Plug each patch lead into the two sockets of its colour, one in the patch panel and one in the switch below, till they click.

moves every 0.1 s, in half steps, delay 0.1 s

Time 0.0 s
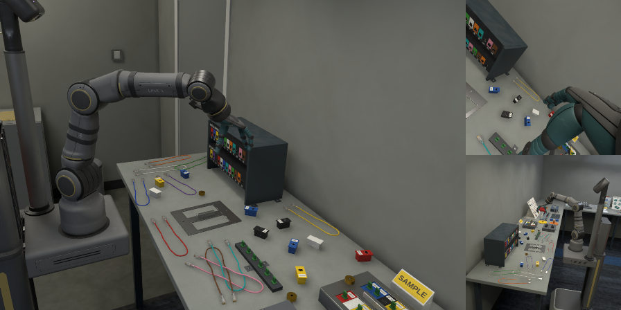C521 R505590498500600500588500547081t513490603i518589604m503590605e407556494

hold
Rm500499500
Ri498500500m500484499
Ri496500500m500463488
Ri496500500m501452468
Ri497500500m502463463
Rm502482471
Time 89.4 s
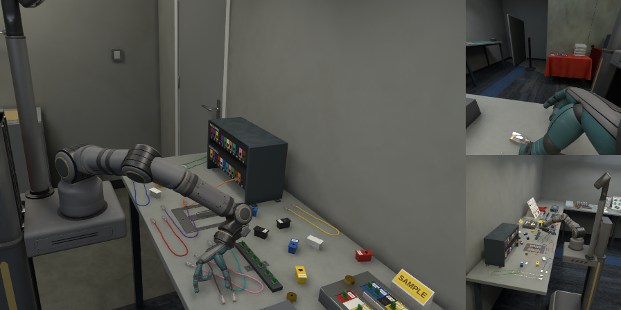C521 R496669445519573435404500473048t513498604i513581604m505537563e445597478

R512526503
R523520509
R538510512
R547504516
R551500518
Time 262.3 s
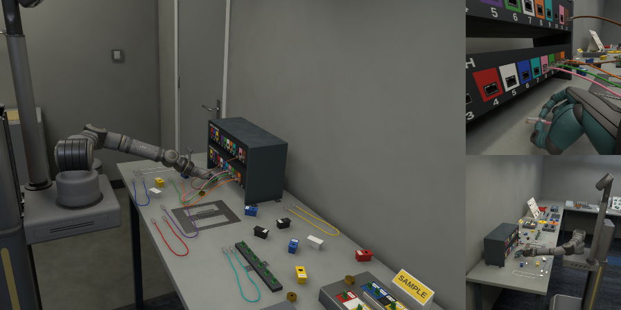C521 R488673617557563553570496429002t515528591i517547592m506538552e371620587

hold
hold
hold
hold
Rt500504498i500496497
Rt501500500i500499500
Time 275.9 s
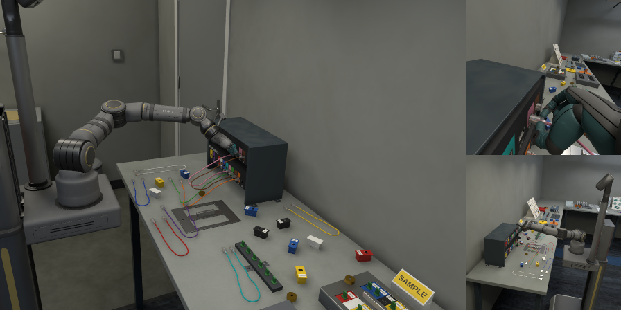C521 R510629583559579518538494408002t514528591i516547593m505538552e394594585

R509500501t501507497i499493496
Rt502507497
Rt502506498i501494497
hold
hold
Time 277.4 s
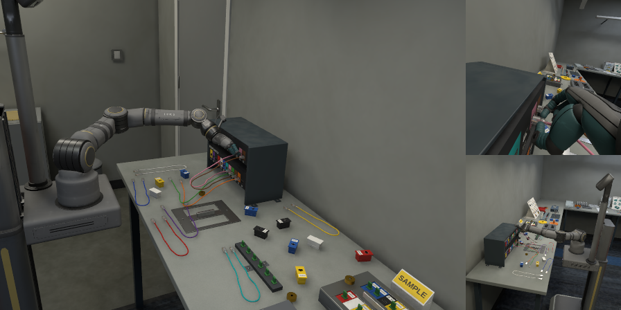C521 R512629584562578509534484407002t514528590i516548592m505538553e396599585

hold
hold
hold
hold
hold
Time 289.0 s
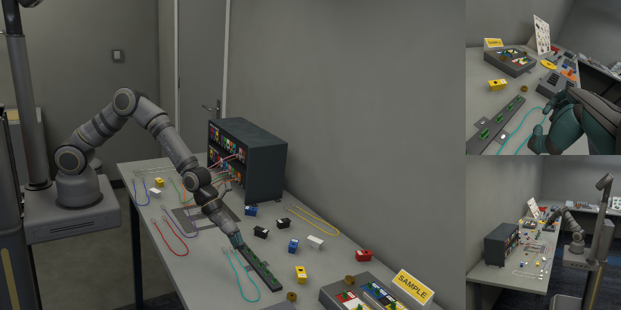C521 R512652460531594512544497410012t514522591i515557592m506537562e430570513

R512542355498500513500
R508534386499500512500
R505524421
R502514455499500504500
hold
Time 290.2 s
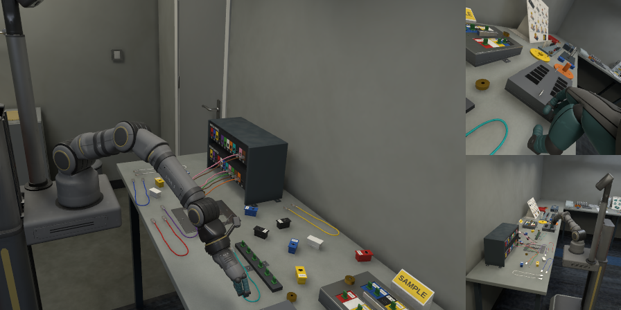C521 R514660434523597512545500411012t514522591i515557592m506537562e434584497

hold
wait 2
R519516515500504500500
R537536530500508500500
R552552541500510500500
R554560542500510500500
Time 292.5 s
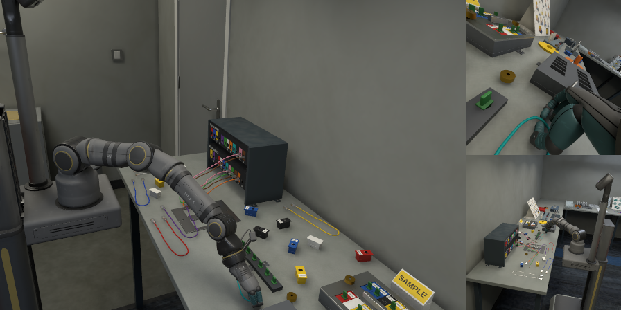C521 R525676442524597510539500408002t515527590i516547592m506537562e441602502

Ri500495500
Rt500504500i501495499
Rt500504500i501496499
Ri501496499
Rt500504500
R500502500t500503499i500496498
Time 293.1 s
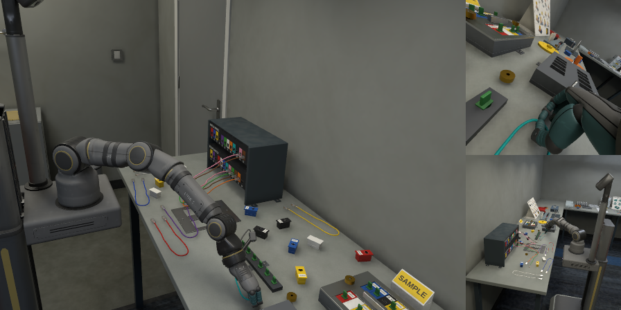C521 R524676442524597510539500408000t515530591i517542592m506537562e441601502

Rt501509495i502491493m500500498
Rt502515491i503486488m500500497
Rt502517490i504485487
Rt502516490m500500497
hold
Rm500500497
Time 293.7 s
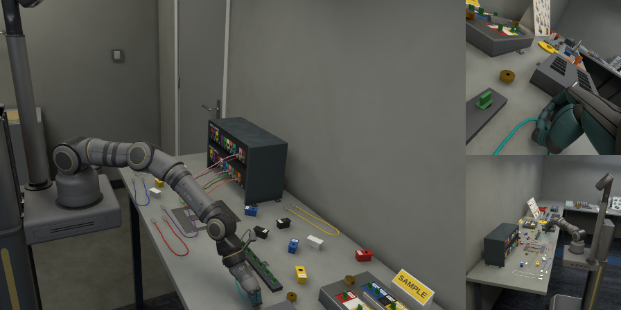C521 R525676441524597510539500408000t515531590i516542592m506537557e441601502

hold
Rm500500497
R500498500
R498480499500496500500m500500498
R498456499500492500500m500500498
R494424505500488500500t502514492i504486489
R489404512500488500500t501510495i502490493m500501498
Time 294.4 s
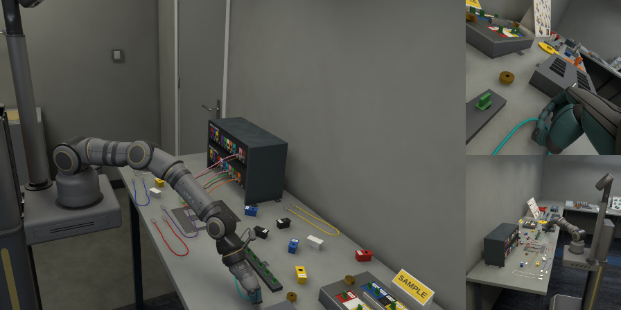C521 R524672441524597510541500409000t515531590i516542592m506537554e440597502

R483396525t501508496i502492494
R480396532
R476396542
R473396547i502491494
R469398556t501510495i502490493
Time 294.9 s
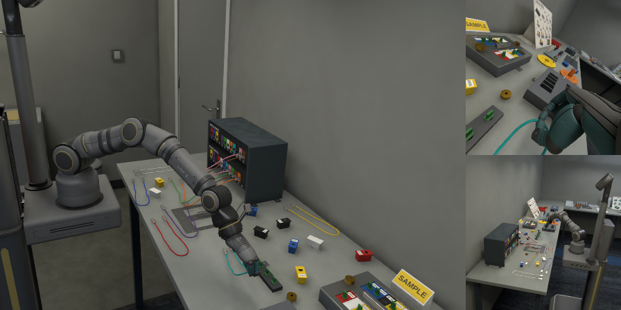C521 R521652447524597511545499411000t515531590i516543592m506538552e435578508

R464402563t501512493i503488491
R462406566t502513492i503487490
R461408568t502515492i503486489
R459414567t502516490i504484487
R459420567
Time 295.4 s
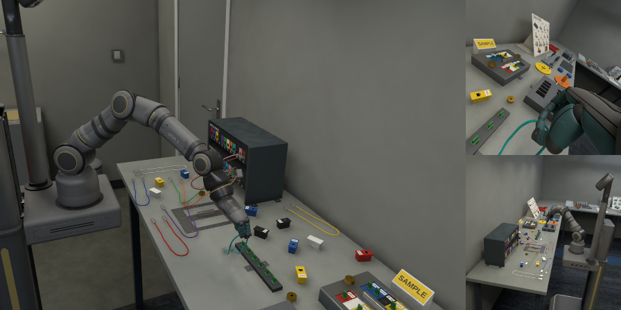C521 R513632459524596511545499411000t515531590i516543592m506538552e425563519

R455424569
R453426572
R450430570
R450436565
R451448546
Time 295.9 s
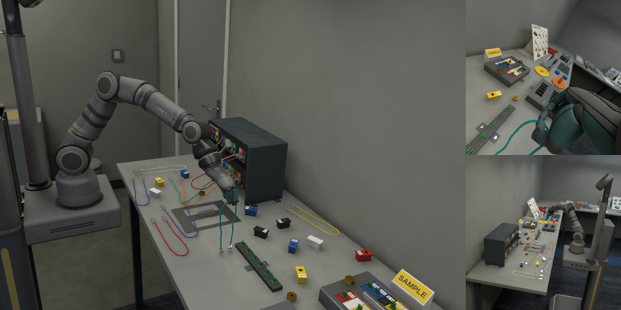C521 R504617473524596511545499411000t515531590i516542592m506538552e410553527

R454462532
R457472517
R460480509t501512493i503488491
R461482504t501508496i502492494
R461484504
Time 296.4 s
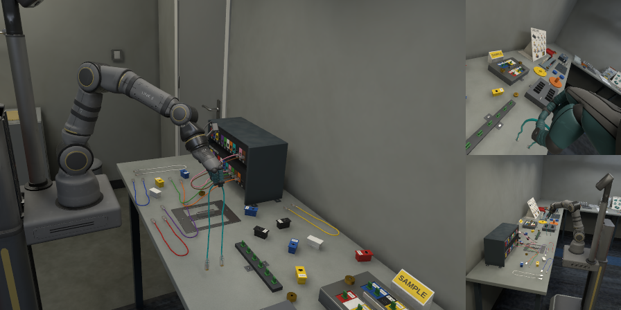C521 R495610479524597511545499411000t515531590i516543592m506538552e400549526

R468486505
R476490503
R487494501
hold
hold
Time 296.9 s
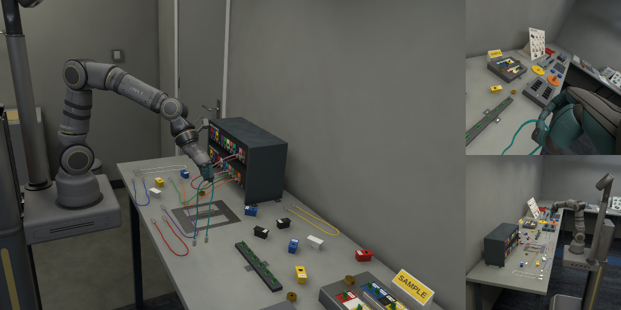C521 R489607479523597511545500411000t515531590i516543592m506538552e392546523

hold
hold
hold
hold
hold
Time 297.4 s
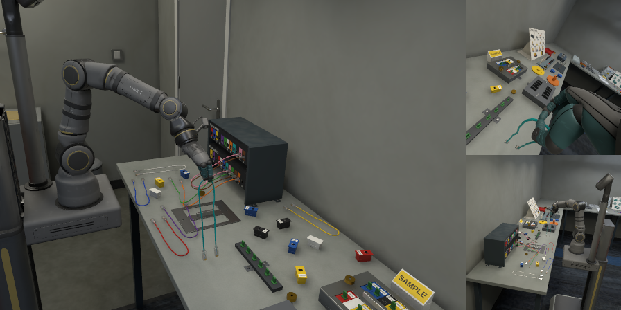C521 R489607479523597511545500411000t515531590i516543592m506538552e392546523

hold
hold
hold
hold
hold
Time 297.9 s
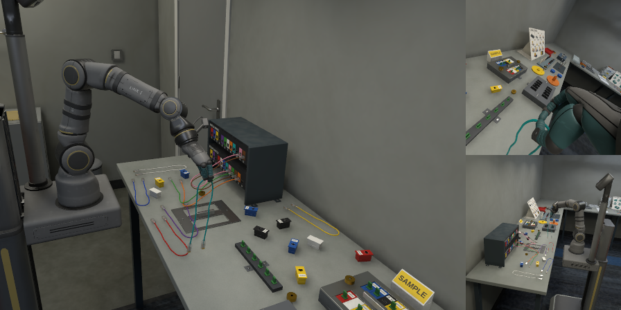C521 R489607479523597511545500411000t515531590i516543592m506538552e392546523

hold
hold
hold
hold
hold
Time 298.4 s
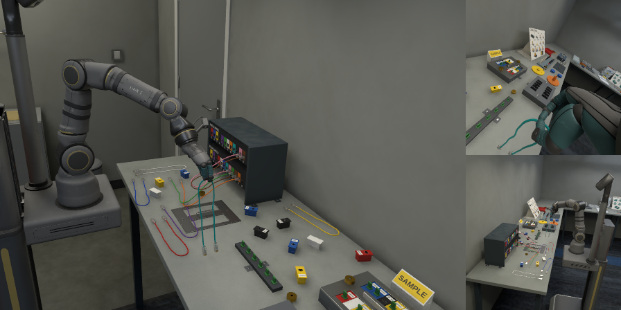C521 R489607479523597511545500411000t515531590i516543592m506538552e392546523

hold
R502512501
R503528502
R509544494
R514554483
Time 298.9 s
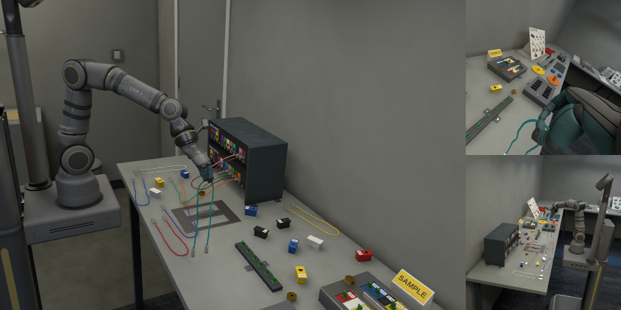C521 R489610480523597511545500411000t515531590i516543592m506538552e394547524

R520560468
R523562455
R526566448
R528568442
R531574437
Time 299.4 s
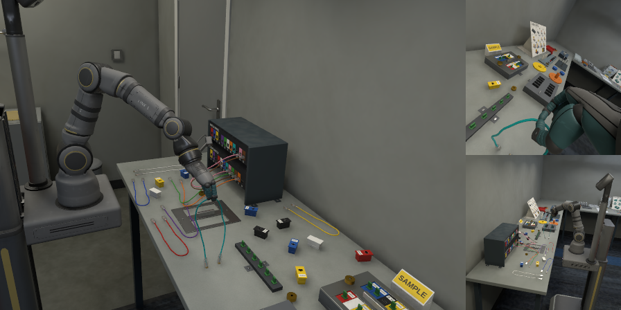C521 R493622472523597511545500411000t515531590i516543592m506538552e406551525

R536580430t501509495i502490493
R537586426t501511494i502489492
R538588424t502512493i503487491
R537590426t502514492i503486489
R537590428t502515491i503485488
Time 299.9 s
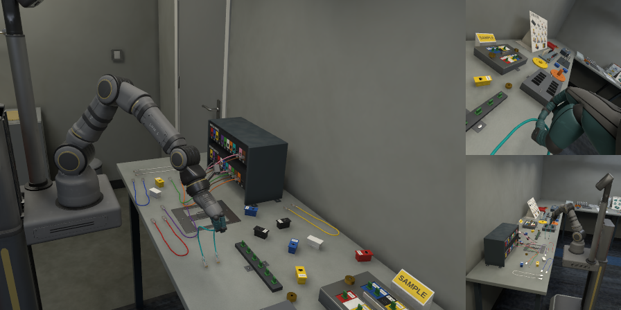C521 R500639458523597512545500411000t515531590i516543592m506538552e421560516

R536592430t502516490i504484487
R535592432
R532590435
R531588437
R530582443
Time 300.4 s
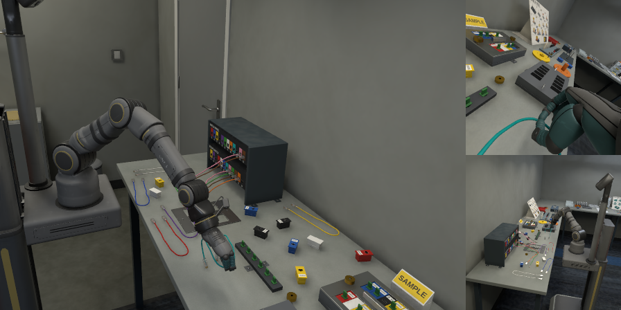C521 R507657444523597512545500411000t515531590i516543592m506538552e431575503

R527578446
R524568454
R520558460
R516544470
R512532479t501512493i503488491
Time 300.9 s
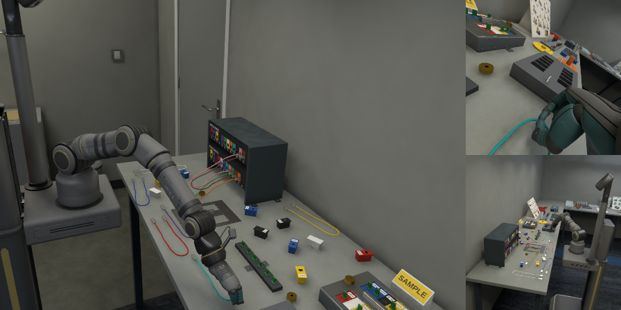C521 R512671434523597512545500411000t515531590i516542592m506538552e435588496

Rt501508496i502492494
R503508495
hold
hold
hold
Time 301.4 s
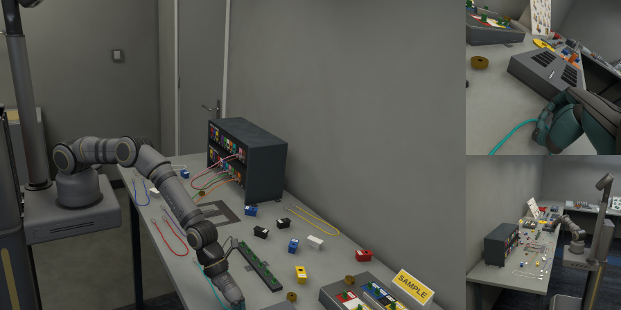C521 R514675431523597512545500411000t515531591i516543592m506538552e436594493

hold
Rt501507496m500500501
Rt500503498i501498497m500498503
Rt500496500i499507499m500499506
Rt500493500i499512499m500498507
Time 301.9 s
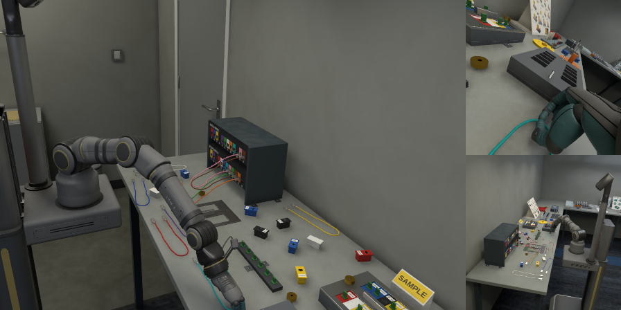C521 R514675431523597511545500411000t515531590i516543592m506537554e436594493

Rt499492501i498513500m499500508
Ri499508500
Rt500498500
hold
hold
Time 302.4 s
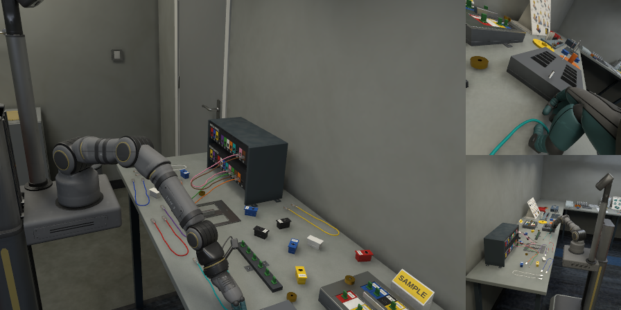C521 R514675431523597511545500411010t515524590i515555591m505537563e436594493

Ri500499500
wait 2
R500494500t499495500i499504500
R499486502t499492501i499507500
R499472502
R499460504503496499500t500502500i500499500
R497452515506486499500t501506498i501495499m500500499
R493454534509474497500t501512496i502489497m500500497
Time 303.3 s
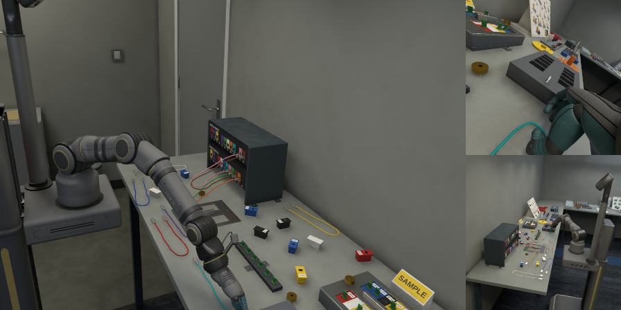C521 R513670432523596513547501412015t514520591i514558591m505537563e434590493

R490458564517452492500t501515494i502486494
R491462591524434490500t500498501i500500501m500500501
R491462608528420488500t500495502i499506503m500500502
R493462616529414486500
R493462619532410485500
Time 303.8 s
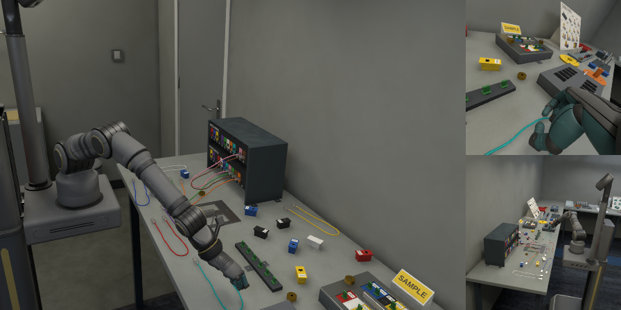C521 R511664447519592533575508435008t515524589i515554591m505537562e424582483

R491464622533408484500t500498501
R492466621535408485500
R491470620535410485500
R493472616533414487500
R493476609531420487500
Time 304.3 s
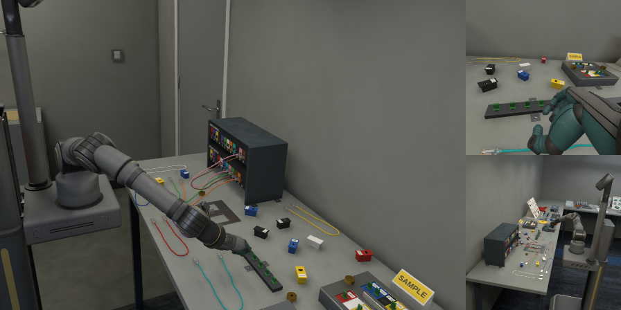C521 R509656475495580560600506499012t515522591i514557592m505537562e418591473

R493482588524436490500
R494488561516454494500
R495492535509474497500
hold
hold
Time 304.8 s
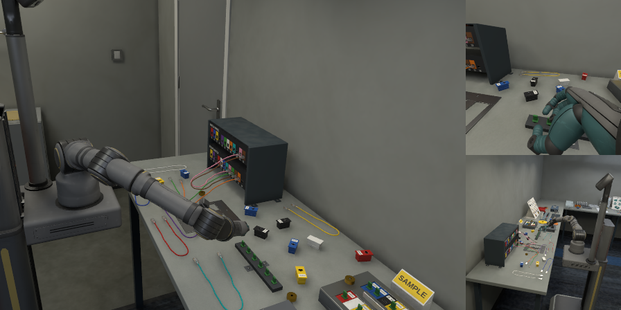C521 R507653487479573565595500531012t515522591i514557592m505537562e424599476

hold
R502500501
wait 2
R492520497
R483542493
R474568489500502500500
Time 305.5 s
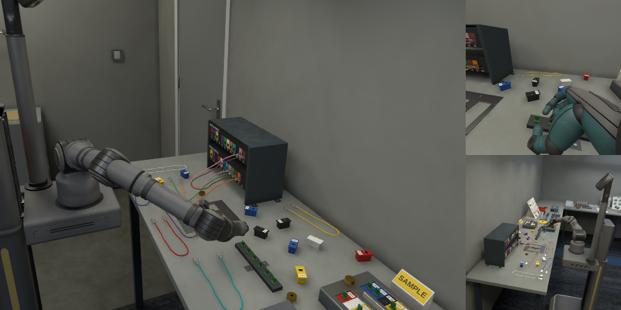C521 R506656487479573565595500531012t515522591i514557592m505537562e423600475

R467582487
R471580490
R476570496
R486556503
R492546509
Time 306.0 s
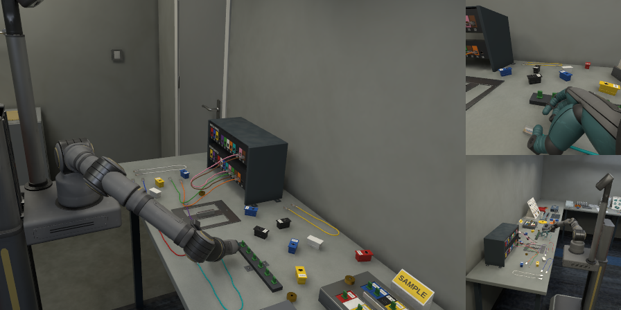C521 R501671485479573565595500530012t515522591i514557592m505537562e421606472

R496534509
R497524508
R499514504
hold
hold
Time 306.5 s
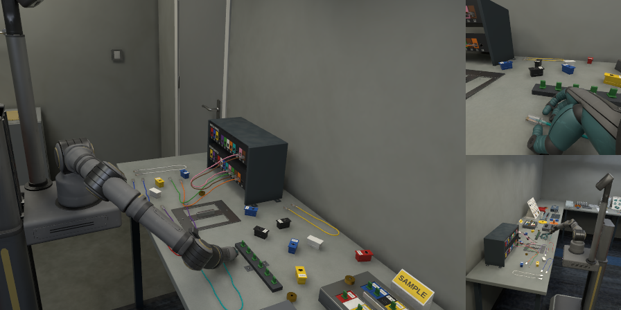C521 R501676486479573565595500530012t515522590i515557591m505537562e421608472

hold
Rt500505500i500495500
hold
hold
R499502502i500495500
hold
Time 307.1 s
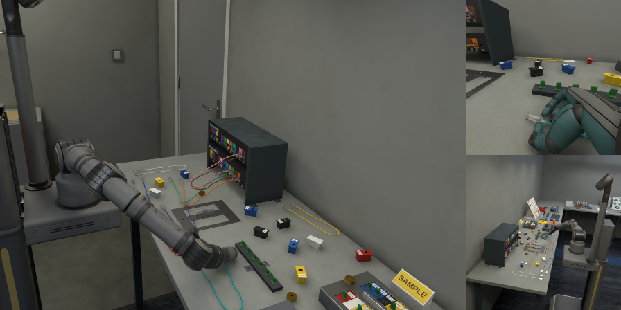C521 R501676486479573565595500530006t515526591i515552591m505537562e422608472

Rt499502500i500495500
Rt499502500i500495500
Rt499500500
Rt500504497i501495497m500500499
Rt501511494i503489493m500500497
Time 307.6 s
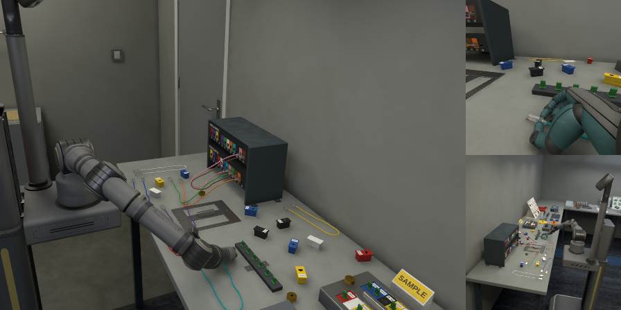C521 R500676486479573565595500530003t515527590i515547592m505536562e421608472

Rt501517491i503485490
Rm500500497
Rm500500497
hold
Rm500500497
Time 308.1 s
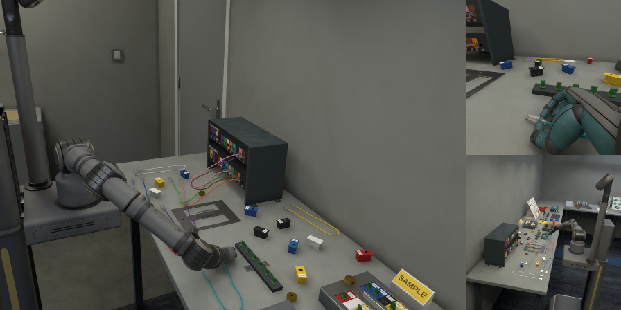C521 R500676486479573565595500530002t515528590i516547592m505537557e421608472

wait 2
R502486501502500501500m500500498
R502468501503502502500
R503442495514504505500t501514492i502486491m500500498
R505424486529508508500t501509495i502490494m500501498
R507408476550512512500t501507497i501493496
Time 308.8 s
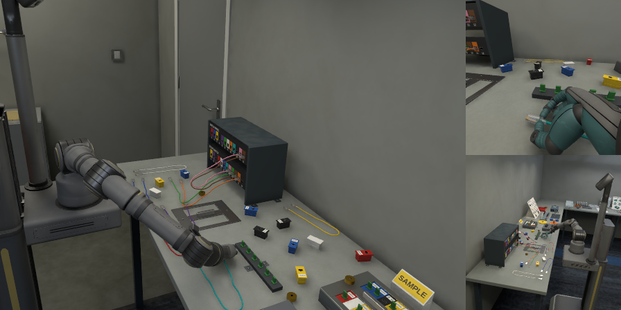C521 R501670486479570568596500529001t515528590i516547592m505537554e421606472

R510396468566518516500
R509388462575526515500t501509496i502491495
R507380461573536511500t501510495i502490494
R505366457565550504500t501512494i502488493
R505350457560564497500t501513492i500487491
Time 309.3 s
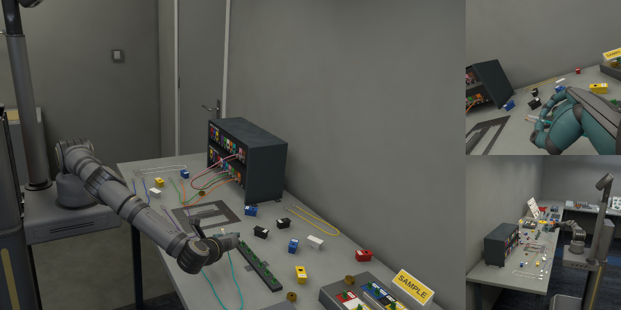C521 R503647480489532594599499512002t515528590i519547592m505538552e417608469

R503338456552576495500t501512494i499488493e360404445
R503332461548582494500t502510495i502490494
R500330471541580494500t502512494i502488492
R497332486535574495500t502513493i502487491
R492332504526566494500t502515492i503486490
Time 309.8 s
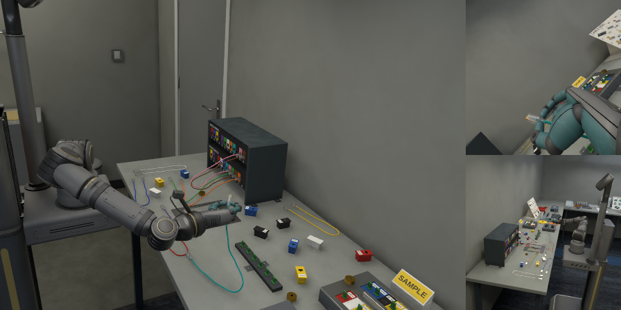C521 R505613471540498592592499460002t515528590i515547592m505538552e390590461

R490336518518556495500t502514492i503487491
R489360524509544497500t502512494i503488493
R492388526507532497500t502513492i503487491e454570478
R493410524504524498500t502515492i503486490e489642466
R492410522504522498500t502516491i503485489
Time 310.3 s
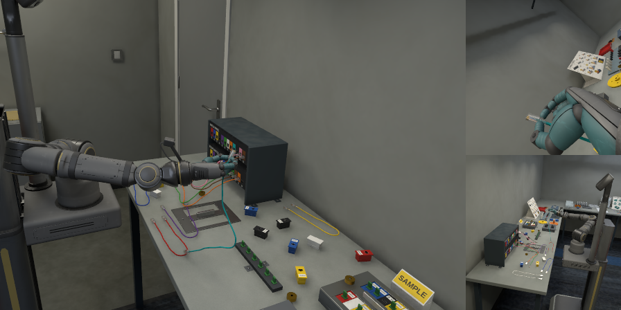C521 R505583474569487571572502431002t515528590i515547592m505538552e376595459

R490388518504530498500i503485490
R489366516506538495500t502511494i502489493
R488358518506542492500t501507496i501492495
R488366518506538492500t501509495i501491494e557474505
R491394516505530493500t502511494i502489493
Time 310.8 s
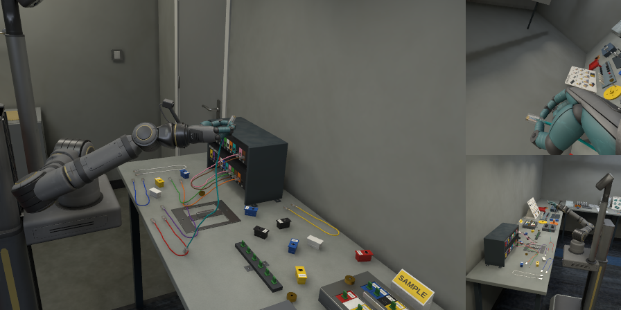C521 R503560478582484555556502417002t515528590i515547592m505538552e386608458

R495428514503520495500t502513493i503488492
R499460509501512498500t502514492i503487491
Rt502512494i502489493
R502494504500502500500t501507497i501493496
hold
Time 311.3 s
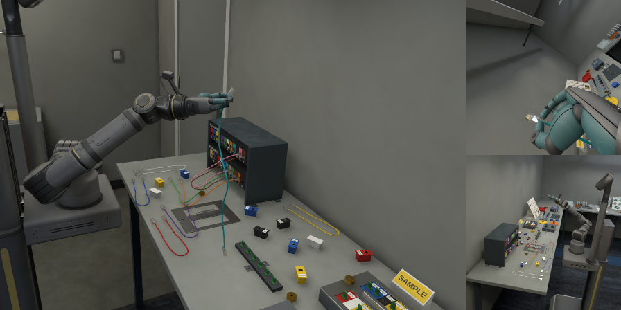C521 R502547479587481545546502411002t515528590i515547592m505538552e390604459

hold
hold
R502500501
hold
hold
